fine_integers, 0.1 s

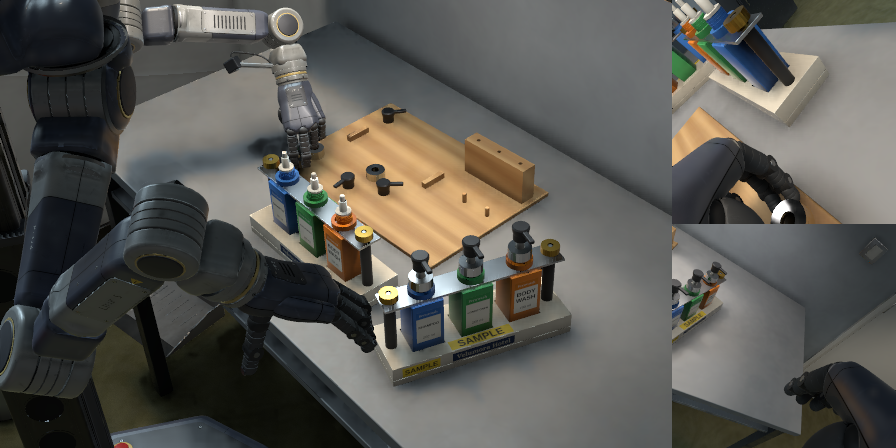R 271 -521 384, 0 0 -100, 98 20 0, 96, tips 15 -12 123, 21 106 124, 4 106 125, -13 107 122, -28 104 102. L 371 320 28, 0 0 -100, -5 100 0, 27, tips 15 -24 124, 24 -66 126, 6 -66 125, -10 -40 62, -21 -39 56. Base. Camera 212 -1287 1160, 10 77 -63, 98 -19 -7
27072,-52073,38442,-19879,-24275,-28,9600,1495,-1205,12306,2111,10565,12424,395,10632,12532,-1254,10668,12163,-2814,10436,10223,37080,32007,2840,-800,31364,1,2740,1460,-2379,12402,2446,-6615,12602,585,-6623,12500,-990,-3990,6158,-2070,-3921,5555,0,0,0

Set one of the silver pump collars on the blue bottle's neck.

27082,-52058,38433,-19879,-24277,-24,9600,1492,-1200,12307,2112,10562,12425,393,10631,12533,-1256,10666,12164,-2815,10434,10224,37083,31944,6199,-805,31353,-2,1249,1659,-4089,11957,2241,-5507,12274,547,-5834,12208,-990,-3990,5858,-2070,-3921,5355,-10,1,0
